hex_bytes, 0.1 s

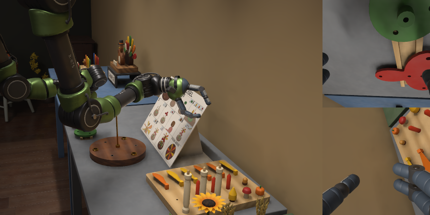R 160 421 1259, 76 50 -41, -57 82 -7, 43, tips 0 -30 146, 12 29 146, -12 30 146. L -304 585 1634, 13 88 46, -99 11 7, 121, tips 0 70 146, 12 -69 147, -12 -69 147. Base. Camera 685, 1 32 95, 100 -3 0

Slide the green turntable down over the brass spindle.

800800800800800800A8D80080080080080080080080080088E83E80B7FA80C88309E800800800800800800800800800800800800
